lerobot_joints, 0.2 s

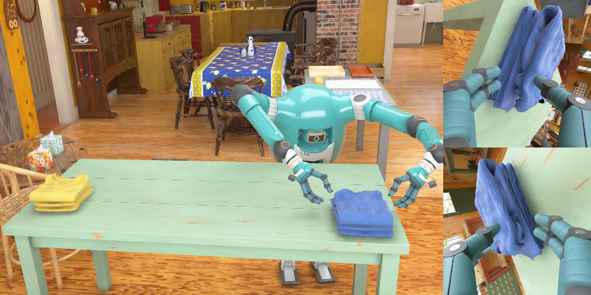R joints 149 59 -138 94 46 5 -107, 693 -95 863, 56 57 -60, -41 -44 -80, 49, tips 0 -34 146, 12 33 147, -12 32 147. L joints 104 56 -64 49 -49 63 -66, 741 161 853, 27 -75 -61, 21 -57 79, 48, tips 0 33 145, 12 -31 146, -12 -32 146. Torso joints 325. Base. Camera 2243 -514 1661, -94 3 -35, 5 100 -4
{"right_j1.pos": 148.6, "right_j2.pos": 59.4, "right_j3.pos": -138.4, "right_j4.pos": 94.1, "right_j5.pos": 45.9, "right_j6.pos": 4.8, "right_j7.pos": -106.6, "right_grip.pos": 39, "right_thumb_x.pos": 0.0, "right_thumb_y.pos": -33.8, "right_thumb_z.pos": 145.9, "right_index_x.pos": 11.5, "right_index_y.pos": 32.9, "right_index_z.pos": 146.9, "right_middle_x.pos": -11.5, "right_middle_y.pos": 32.5, "right_middle_z.pos": 147.1, "left_j1.pos": 104.3, "left_j2.pos": 56.5, "left_j3.pos": -63.6, "left_j4.pos": 49.1, "left_j5.pos": -48.9, "left_j6.pos": 62.5, "left_j7.pos": -66.2, "left_grip.pos": 38, "left_thumb_x.pos": 0.0, "left_thumb_y.pos": 33.2, "left_thumb_z.pos": 145.0, "left_index_x.pos": 11.5, "left_index_y.pos": -31.5, "left_index_z.pos": 146.3, "left_middle_x.pos": -11.5, "left_middle_y.pos": -31.7, "left_middle_z.pos": 146.5, "t1.pos": 324.8, "forward.pos": 0.0, "left.pos": 0.0, "turn_left.pos": 0.0}

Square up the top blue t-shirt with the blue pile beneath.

{"right_j1.pos": 147.7, "right_j2.pos": 58.0, "right_j3.pos": -137.6, "right_j4.pos": 92.8, "right_j5.pos": 46.1, "right_j6.pos": 4.7, "right_j7.pos": -106.1, "right_grip.pos": 39, "right_thumb_x.pos": 0.0, "right_thumb_y.pos": -34.2, "right_thumb_z.pos": 145.8, "right_index_x.pos": 11.5, "right_index_y.pos": 32.5, "right_index_z.pos": 146.9, "right_middle_x.pos": -11.5, "right_middle_y.pos": 32.2, "right_middle_z.pos": 147.1, "left_j1.pos": 104.5, "left_j2.pos": 55.3, "left_j3.pos": -63.8, "left_j4.pos": 48.7, "left_j5.pos": -49.3, "left_j6.pos": 61.8, "left_j7.pos": -65.9, "left_grip.pos": 38, "left_thumb_x.pos": 0.0, "left_thumb_y.pos": 33.5, "left_thumb_z.pos": 145.1, "left_index_x.pos": 11.5, "left_index_y.pos": -31.7, "left_index_z.pos": 146.4, "left_middle_x.pos": -11.5, "left_middle_y.pos": -32.0, "left_middle_z.pos": 146.5, "t1.pos": 324.8, "forward.pos": 0.0, "left.pos": -0.1, "turn_left.pos": 0.0}
